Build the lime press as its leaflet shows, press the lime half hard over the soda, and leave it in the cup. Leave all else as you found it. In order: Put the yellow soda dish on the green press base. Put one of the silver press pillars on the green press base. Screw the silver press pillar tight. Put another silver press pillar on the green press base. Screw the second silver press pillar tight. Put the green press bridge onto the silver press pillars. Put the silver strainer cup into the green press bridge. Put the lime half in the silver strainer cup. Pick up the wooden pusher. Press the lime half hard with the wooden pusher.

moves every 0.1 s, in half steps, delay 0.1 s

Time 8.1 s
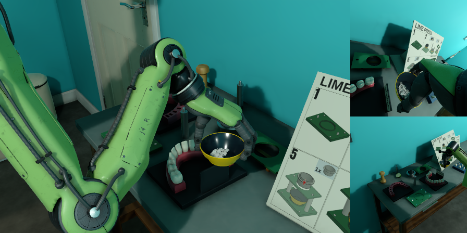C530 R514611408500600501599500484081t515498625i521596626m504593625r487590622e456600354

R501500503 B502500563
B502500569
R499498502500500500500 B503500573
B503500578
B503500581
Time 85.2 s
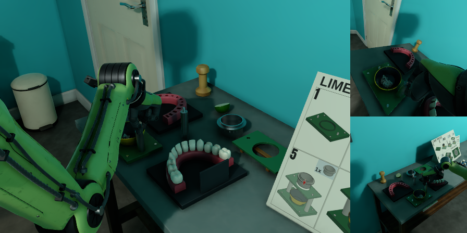C530 R467626451486599509553500585002t511534623i516557625m507545563r490543555e449603358

R493498504503508505500
R493498504t518536481i508467481
R495498503
hold
R497500502500500500500 B500500500
hold
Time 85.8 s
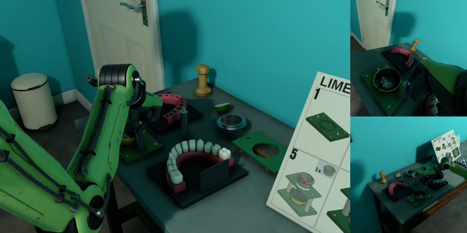C530 R467626451483598511557500582001t511535623i516557625m507545563r490543555e449604357

hold
hold
Rt504531484i507468480
hold
Rt504529484i507468480
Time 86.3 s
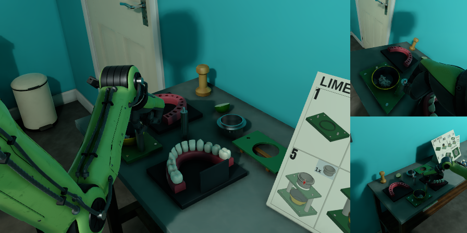C530 R469626450484598511557501582000t515542621i517552623m507545563r490543555e450604356

Rt506525486
Rt506522488i507471482
Rt505508495i504485492m500499503r500499503
Rt502486503i500509501m500497505r500498508
Rt502473504i499523503m499499509r500499507
Rt503473504i499524503r500499506
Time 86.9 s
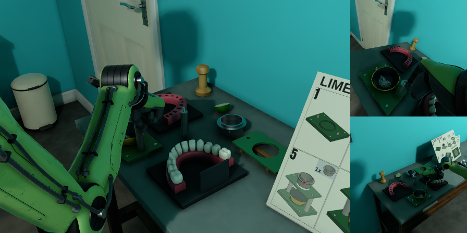C530 R468626451484598511557501582000t512543619i516553624m507544566r490542559e450604357

Rt507477503i499518502m500501505r500499504
Rt503493501i500505500m500500502
R504500498t500501500i499499499m500500502
R502494499500500500500t499504500i500497499
R498472501
